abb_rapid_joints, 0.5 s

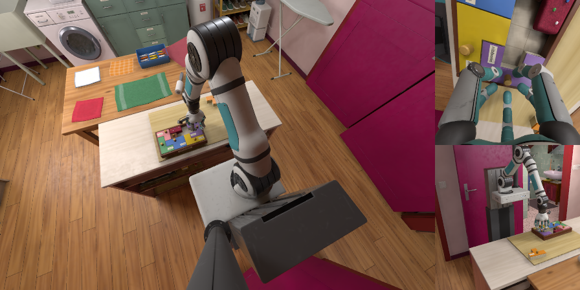R joints -9 37 115 2 28 48, 525 78 81, 0 1 -100, 76 -65 -1, 41, tips 0 -29 146, 27 -9 146, 17 23 146, -17 23 146, -27 -9 146. Torso joints 745. Base. Camera -1 163 869, 39 -17 -90, -40 -92 0
MoveAbsJ [-9.0,36.8,114.9,1.8,28.0,48.2], vmax, fine, tool0;
g_MoveTo 41.4;
Set_thumb [0.0,-29.1,146.0];
Set_index [26.9,-8.6,146.2];
Set_middle [16.6,23.2,146.2];
Set_ring [-16.8,23.0,146.1];
Set_little [-27.1,-8.8,146.2];
Set_torso [744.6];
Set_base [0.0,0.0,0.0];

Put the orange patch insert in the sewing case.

MoveAbsJ [-3.2,38.8,106.7,0.6,34.8,27.1], vmax, fine, tool0;
g_MoveTo 42.8;
Set_thumb [0.0,-29.5,146.0];
Set_index [28.1,-9.0,145.8];
Set_middle [17.5,23.7,145.9];
Set_ring [-17.7,23.5,145.7];
Set_little [-28.4,-9.7,145.9];
Set_base [0.0,0.2,0.0];
